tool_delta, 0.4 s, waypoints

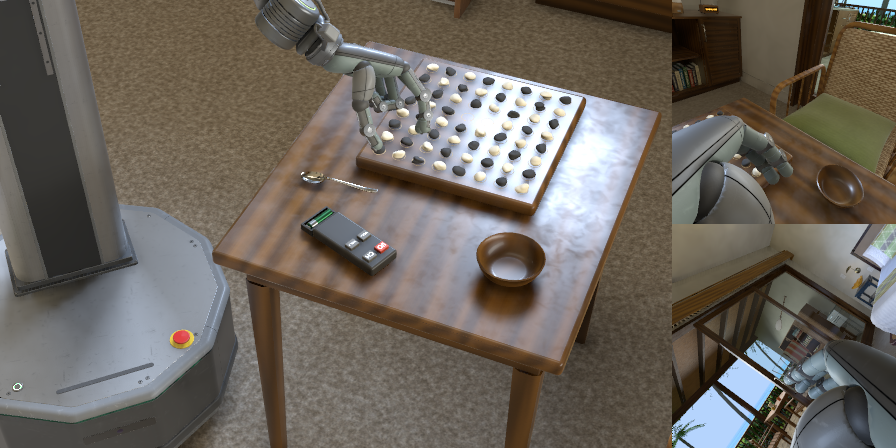R -573 770 757, 96 -14 -23, -25 -14 -96, 114, tips 18 -13 147, 25 124 148, 5 125 149, -15 125 145, -33 123 122. L 74 1108 1347, 29 78 -55, -86 -5 -51, 67, tips 18 -12 148, 28 -96 149, 8 -98 149, -11 -48 79, -25 -47 71. Camera 1316, -2 70 72, 100 2 0

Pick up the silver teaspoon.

R500500500500500500500 L436506521508480467483t500491500i500508500m500510500r500500500l500500500
